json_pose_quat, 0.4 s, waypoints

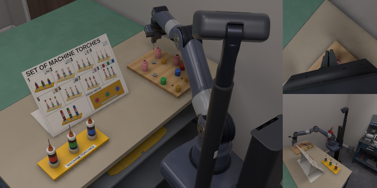R 764 -213 98, 38 -12 -92, -31 -95 0, 2. Base. Camera -514 693 1147, 62 -40 -67, -54 -84 0
{"arm": {"position": [0.764, -0.213, 0.098], "rotation": [0.031, 0.967, -0.152, 0.202], "gripper": 0.002}, "base": [0.000, 0.000, 0.000]}

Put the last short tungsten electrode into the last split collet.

{"arm": {"position": [0.693, -0.102, 0.147], "rotation": [0.017, 0.976, -0.074, 0.207], "gripper": 0.000}}
